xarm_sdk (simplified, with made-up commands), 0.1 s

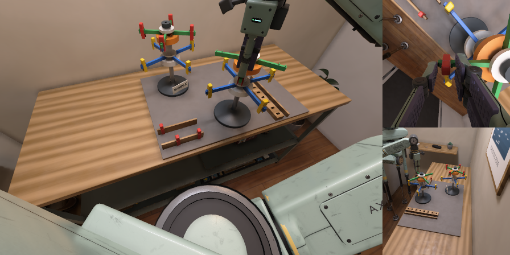R 622 13 301, 2 0 -100, 100 -10 2, 26. Base. Camera 226 24 537, 56 19 -81, 33 -95 0
arm.set_servo_cartesian([622.4, 12.8, 301.1, 179.0, 0.1, 84.5])
arm.set_gripper_position(187)
base.move(0.0, 0.0, 0.0)

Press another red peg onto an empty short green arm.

arm.set_servo_cartesian([622.4, 12.6, 301.3, 178.8, 0.2, 84.5])
arm.set_gripper_position(199)
